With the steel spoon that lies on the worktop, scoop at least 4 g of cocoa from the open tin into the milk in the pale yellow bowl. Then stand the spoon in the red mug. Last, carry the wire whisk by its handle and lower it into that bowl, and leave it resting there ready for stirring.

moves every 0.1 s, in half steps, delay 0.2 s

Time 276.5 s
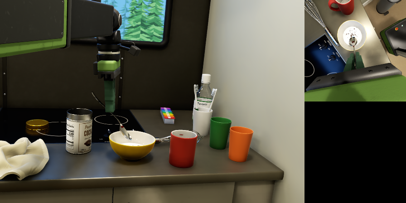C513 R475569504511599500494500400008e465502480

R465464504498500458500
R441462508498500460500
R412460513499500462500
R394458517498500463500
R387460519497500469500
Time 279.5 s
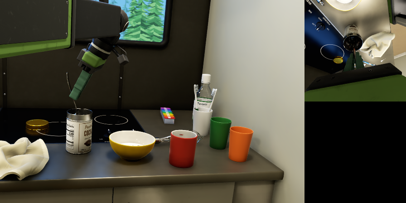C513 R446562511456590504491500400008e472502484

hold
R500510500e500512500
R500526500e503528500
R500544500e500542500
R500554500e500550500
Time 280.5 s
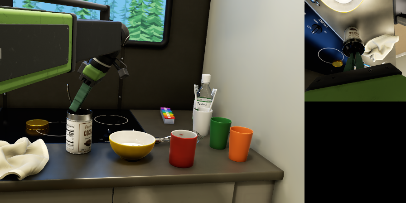C513 R446572511455589504491500400008e473512484

hold
hold
hold
hold
R503502500
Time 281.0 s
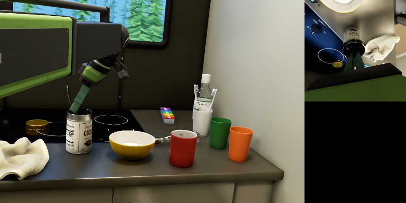C513 R446573511455589504491500400008e473513484

R503504500500500497500
R503508500500500492500
R503512500499500487500
R503516500499500482500
R504518499499500479500
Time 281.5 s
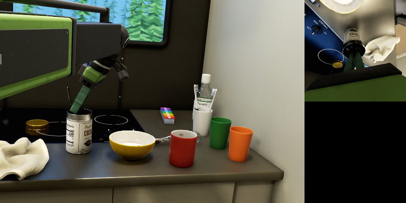C513 R447573511457590504491500400008e472513484

R504518499497500477500
R506516500497500477500
R506514500499500479500
R506510500499500482500
R504508499499500487500
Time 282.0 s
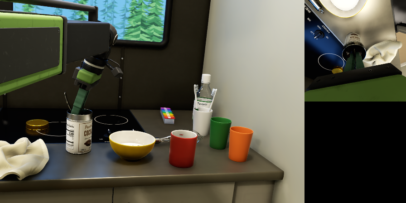C513 R448577511471596503491500400008e464513484

R503504500499500490500
R503502500
hold
hold
hold
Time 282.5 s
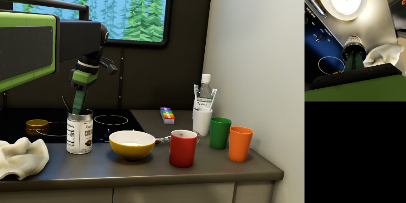C513 R448579511481598502491500400008e459513485

hold
hold
R500494500
R500480500e501482501
R500462500e501464501
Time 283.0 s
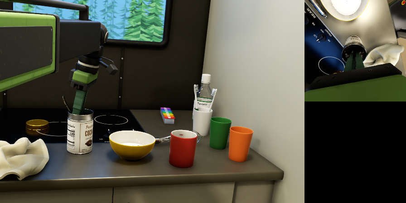C513 R448579511481598502491500400008e459513485

R500450500e503452500
R500448500e501448501
R500458500e501458501
R500476500
hold
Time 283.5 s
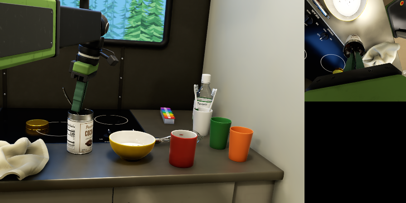C513 R448571511481598502491500400008e459505485

hold
hold
hold
hold
hold
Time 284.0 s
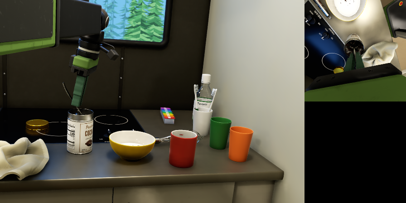C513 R448568511481598502491500400008e459502485

hold
R500500500499500499500
R497502500499500496500
R490504501499500490500
R484506501500500483500
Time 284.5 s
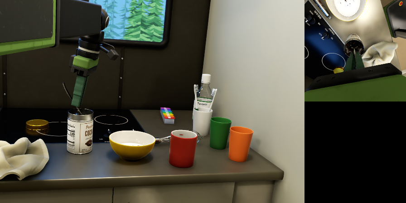C513 R448568511482598502491500400008e459502485

R479506501499498476500
R476504501497498469500
R475502503496500465500
R475496503498500463500
R473492501496498462500
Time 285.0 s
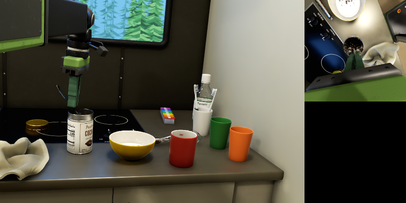C513 R445569511496600501492500400008e448502486

R473486501496498462500
R469480503496498462500
R466474503499498462500
R465470501499498462500
R466464500498498460500
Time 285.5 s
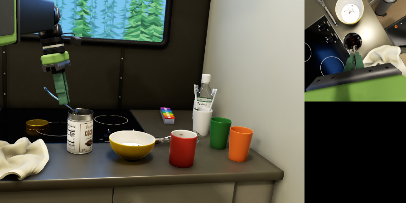C513 R439567512525597498493500400008e425502488

R470460501496500462500
R480456500496498462500
R504454496498498463500
R533454490497498466500
R562462486499500473500
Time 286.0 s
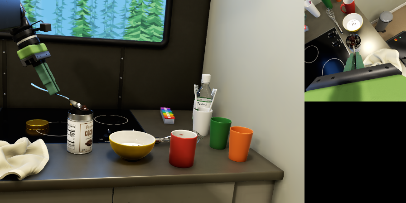C513 R432559512553585497494500400008e402502490

R584472482499500482500
R599486481
R602494481
R599500481
R592502482500500500500
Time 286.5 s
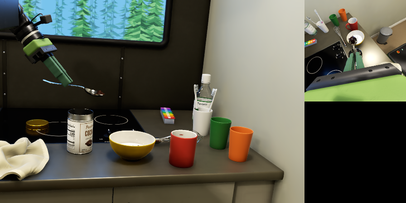C513 R445552509567574497495500400008e405502487

R581502485
R564502488500500500500
R545500492
R528498495
R516498496
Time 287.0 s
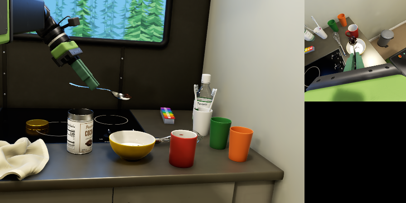C513 R465552505567574496495500400008e423502483

hold
hold
hold
hold
R500504500501500504500
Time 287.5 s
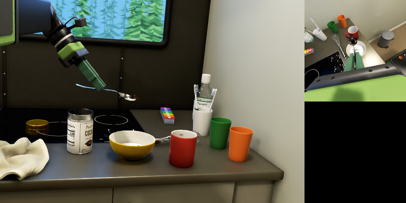C513 R469552504567574496495500400008e426502482

R501510501500500508500
R503520500501500516500
R504530501501500521500
R506542500503500531500
R510548499502500537500
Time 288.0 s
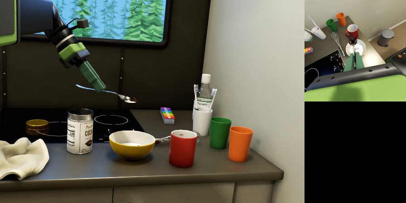C513 R469554505564577497495500400008e428502482

R516548499502500542500
R518544499502500545500
R520538500502500545500
R521532499502500545500
R524524499502500545500
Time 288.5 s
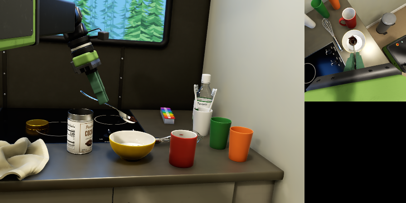C513 R471564504540592498495500400008e445502481

R527518499504500544500
R530510499504500544500
R531502497502500545500
R534494497502500545500
R535486499502500545500
